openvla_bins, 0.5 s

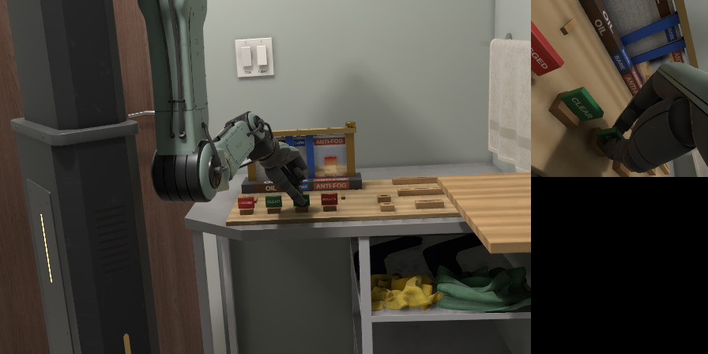R 84 48 1520, 55 80 24, 15 -37 92, 0, tips 19 44 149, 22 67 150, 8 53 89, -13 48 79. Base. Camera 444, -7 -97 -23

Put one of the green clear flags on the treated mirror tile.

127 100 123 128 128 128 0 128 133 126 129 123 126 128 128 123 128 128 125 128 128 128
